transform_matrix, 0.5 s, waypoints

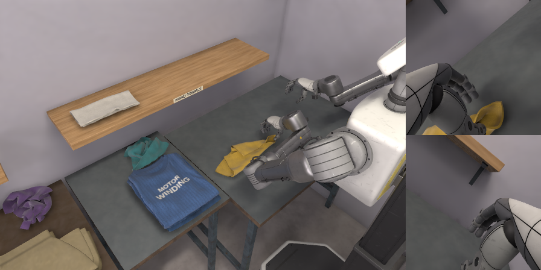R 589 -341 200, 37 0 -93, 93 -1 37, 51, tips 13 17 134, 25 85 135, 7 85 135, -11 85 132. L 550 -165 67, 13 -2 -99, -99 11 -13, 46, tips 14 -20 134, 25 -81 136, 7 -82 135, -12 -83 131. Base. Camera -146 858 1139, 57 -47 -67, -63 -77 0
right matrix: 0.008 0.930 0.368 0.589 1.000 -0.009 0.001 -0.341 0.004 0.368 -0.930 0.200; gripper: 0.051; thumb: 0.013 0.017 0.134; index: 0.025 0.085 0.135; middle: 0.007 0.085 0.135; ring: -0.011 0.085 0.132
left matrix: -0.112 -0.986 0.125 0.550 -0.994 0.111 -0.017 -0.165 0.003 -0.127 -0.992 0.067; gripper: 0.046; thumb: 0.014 -0.020 0.134; index: 0.025 -0.081 0.136; middle: 0.007 -0.082 0.135; ring: -0.012 -0.083 0.131
base: 0.000 0.000 0.000

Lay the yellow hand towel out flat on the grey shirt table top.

right matrix: -0.010 0.950 0.313 0.580 1.000 0.007 0.010 -0.317 0.007 0.313 -0.950 0.164; gripper: 0.047; thumb: 0.013 0.020 0.134; index: 0.025 0.082 0.135; middle: 0.007 0.083 0.135; ring: -0.011 0.082 0.132
left matrix: -0.113 -0.982 0.152 0.556 -0.994 0.111 -0.024 -0.095 0.007 -0.154 -0.988 0.088; gripper: 0.045; index: 0.025 -0.082 0.135
